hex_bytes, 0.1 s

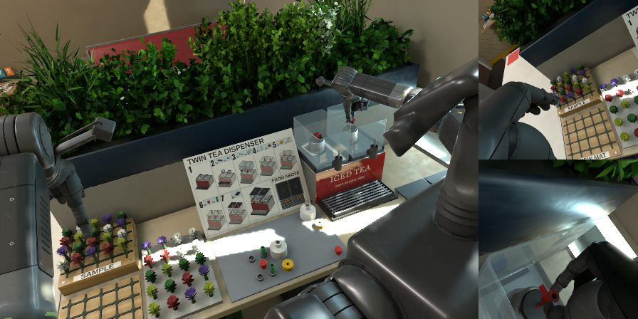R 355 613 1097, 2 100 2, 65 -3 76, 3, tips 16 33 124, 16 58 125, 7 45 63, -10 44 56, -22 42 51. L -327 357 412, 0 100 0, 51 0 -86, 96, tips 15 12 123, 21 -106 124, 4 -106 125, -13 -107 122, -28 -104 102. Base. Camera 1670, -7 56 82, 99 13 0

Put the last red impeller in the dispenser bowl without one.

7F67EE80B7E580C7E5FFF800800800800800800800800800800800800800800800800800800800800800000800800800800800800800800800800800800800800800800800800
